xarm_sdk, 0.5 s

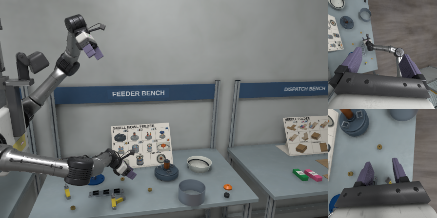R 625 50 157, 69 18 -70, 25 -97 0, 48. L 470 45 803, 50 -32 -80, -27 -94 20, 94. Base. Camera 571 -1232 922, 17 94 -29, 98 -17 2
right.set_servo_cartesian([625.1, 49.7, 156.8, -179.9, -45.2, 14.2])
right.set_gripper_position(435)
left.set_servo_cartesian([469.8, 45.3, 803.2, 165.9, -34.0, -8.0])
left.set_gripper_position(850)
base.move(0.0, 0.0, 0.0)

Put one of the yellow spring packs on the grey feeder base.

right.set_servo_cartesian([540.8, -7.0, 123.1, -180.0, -45.0, 12.3])
right.set_gripper_position(402)
left.set_servo_cartesian([469.7, 45.3, 803.1, 165.9, -34.0, -8.0])
